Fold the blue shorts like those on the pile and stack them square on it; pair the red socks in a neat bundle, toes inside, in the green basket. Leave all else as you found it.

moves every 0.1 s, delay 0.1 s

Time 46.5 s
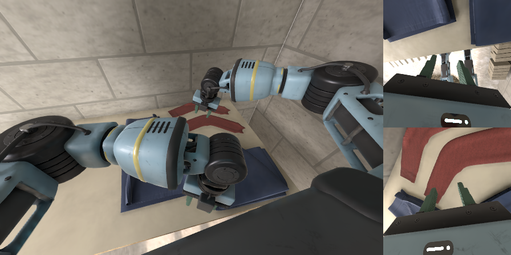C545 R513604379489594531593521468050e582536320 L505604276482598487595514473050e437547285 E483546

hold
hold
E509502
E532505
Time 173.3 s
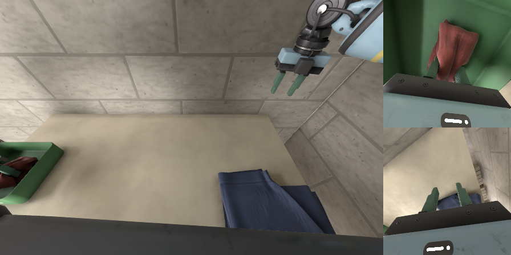C548 R578564349500600500596500473042e611519281 L324625299500600500600500501034e353544233 E503549

hold
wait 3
L500500500500500500512
hold
hold
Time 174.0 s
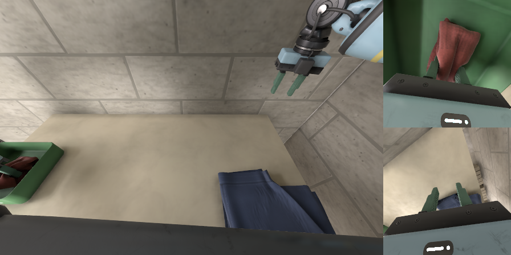C548 R578564349500600500596500473042e611519281 L324625299500600500600500501046e353544233 E503549

hold
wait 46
L500500500500500500514
hold
hold
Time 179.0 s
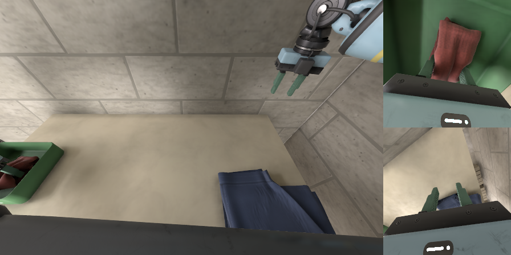C548 R578564349500600500596500473042e611519281 L324625299500600500600500501059e353544233 E503549

hold
L500500500500500500516
hold
hold
